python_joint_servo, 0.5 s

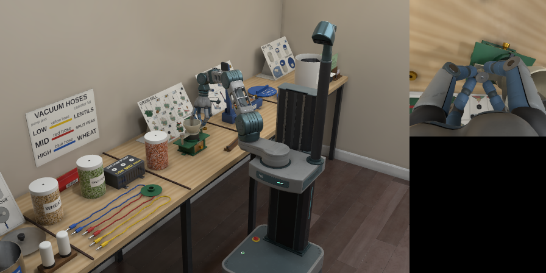R joints 92 27 40 72 -34 74 -59, -80 -574 140, 21 7 -97, 86 -48 15, 24, tips 0 -16 158, 28 0 157, 0 27 158, -18 0 157. Torso joints 580. Base. Camera 1881 921 1280, -71 -54 -45, -60 80 -1
arm.servo_j([1.609, 0.469, 0.707, 1.263, -0.589, 1.293, -1.023])
arm.gripper.move(0.024)
arm.move_thumb(0.000, -0.016, 0.158)
arm.move_index(0.028, 0.000, 0.157)
arm.move_middle(0.000, 0.027, 0.158)
arm.move_ring(-0.018, 0.000, 0.157)
torso.move(0.580)
base.move(0.000, 0.000, 0.000)

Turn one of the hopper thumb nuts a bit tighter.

arm.servo_j([1.607, 0.469, 0.705, 1.265, -0.587, 1.292, -1.025])
arm.gripper.move(0.005)
arm.move_thumb(0.000, -0.003, 0.151)
arm.move_index(0.010, 0.000, 0.149)
arm.move_middle(0.000, 0.008, 0.148)
arm.move_ring(0.004, 0.000, 0.146)
base.move(0.000, 0.000, 0.001)
